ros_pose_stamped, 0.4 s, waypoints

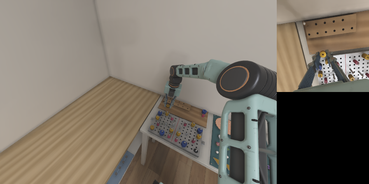R 535 322 60, 0 0 -100, 23 -97 0, 24. Base. Camera -12 186 646, 60 45 -66, 60 -80 0
pose: {position: {x: 0.5351, y: 0.3218, z: 0.0602}, orientation: {x: -0.993, y: -0.115, z: -0.002, w: 0.001}}
gripper: {position: 0.0243}
base: {forward: 0.0000, left: 0.0000, turn_left: 0.000}

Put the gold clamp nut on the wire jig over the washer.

pose: {position: {x: 0.4603, y: 0.2153, z: 0.0814}, orientation: {x: -0.942, y: -0.334, z: -0.001, w: 0.003}}
gripper: {position: 0.0000}
base: {forward: 0.0002, left: 0.0001, turn_left: 0.000}
